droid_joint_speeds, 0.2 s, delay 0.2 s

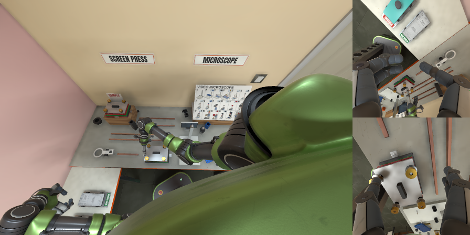R joints -23 15 69 36 -101 66, 460 13 123, 0 0 -100, 75 -66 0, 126, tips 0 -75 145, 12 74 147, -12 74 146. L joints 51 -12 135 24 -90 148, 319 444 329, 0 0 -100, 98 21 0, 30, tips 0 24 130, 12 -23 131, -12 -23 131. Torso joints 830. Base. Camera 93 -32 1021, 46 -26 -85, -49 -87 0

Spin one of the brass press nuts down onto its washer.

[0.04, -0.35, 0.50, -0.19, 0.61, 1.13, 0.00, 0.000, 0.000, 0.000, 0.000, 0.000, 0.000, 0.000, 0.000, 0.000, 0.00, 0.00, -0.01, 0.00, 0.00, 0.00, 0.76, 0.000, 0.000, 0.000, 0.000, 0.000, 0.000, 0.000, 0.000, 0.000, 0.000, 0.000, 0.000, 0.00]
